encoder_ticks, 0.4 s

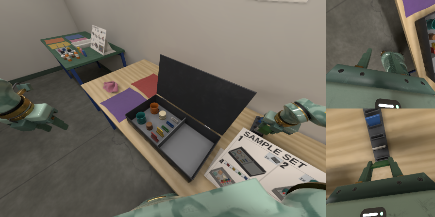R joints 93 101 -116 104 -134 66 52, 312 -613 119, 17 -26 -95, -82 -57 1, 45. L joints 111 71 -107 119 -121 94 15, 431 335 262, 17 -2 -99, -8 -100 0, 50. Torso joints 381. Base. Head -12 48. Camera 129 -16 616, 65 -14 -74, -21 -98 0
3110,3195,731,3237,518,2799,2644,45,3306,2857,832,3398,667,3114,2218,50,381,0,0,2048,1912,2594

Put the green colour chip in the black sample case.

3112,3236,917,3273,539,2993,2449,39,3305,2857,832,3399,666,3114,2219,50,381,0,0,2048,1912,2594
